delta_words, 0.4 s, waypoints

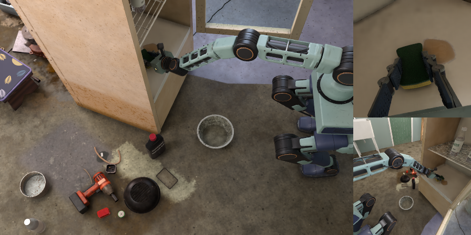R -239 1557 1052, -58 57 58, 71 1 70, 44. Camera 1959, -6 91 42, 100 6 0

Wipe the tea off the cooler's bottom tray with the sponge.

R right 21 down 3 away 57 cw 2 close 1
